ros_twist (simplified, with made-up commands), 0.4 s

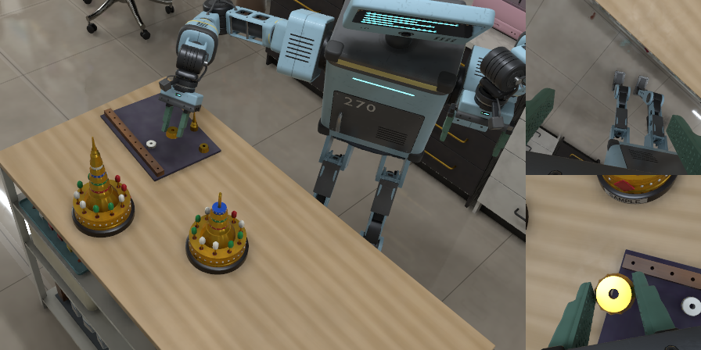R 350 -527 156, 52 -4 -85, -8 -100 -1, 37. L 364 233 427, 0 0 -100, 0 -100 0, 110. Base. Camera 1525 57 1356, -67 -17 -72, -34 94 9

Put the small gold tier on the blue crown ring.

right_twist: {linear: {x: 0.139, y: 0.172, z: 0.076}, angular: {x: 0.00, y: -0.03, z: 0.00}}
right_gripper: {position: 0.027}
left_twist: {linear: {x: 0.000, y: 0.000, z: 0.000}, angular: {x: 0.00, y: 0.00, z: 0.00}}
left_gripper: {position: 0.110}
cmd_vel: {linear: {x: 0.000, y: 0.000}, angular: {z: 0.000}}
